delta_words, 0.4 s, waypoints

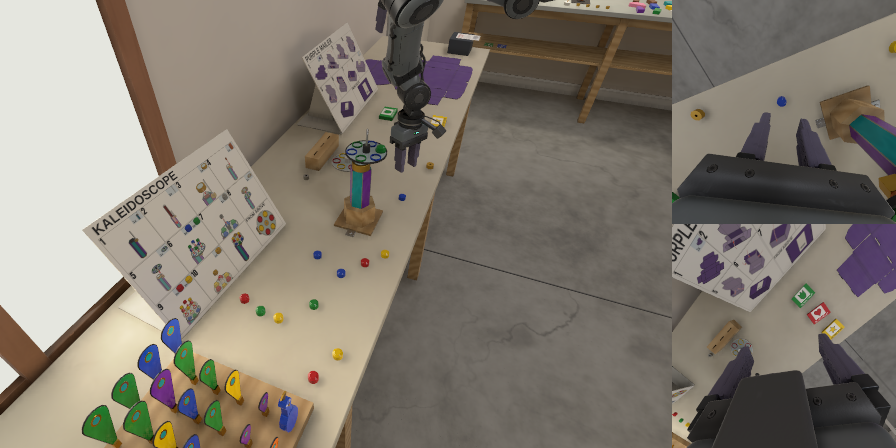R 178 407 1402, -11 98 15, 84 1 55, 94. L 193 650 972, 1 100 -3, -81 -1 -59, 38. Base. Camera 778, 0 67 74, 100 1 0

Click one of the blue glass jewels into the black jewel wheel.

R right 0 L right 2 down 109 away 3 tipaway 1 ccw 1 tipleft 1 B500500500
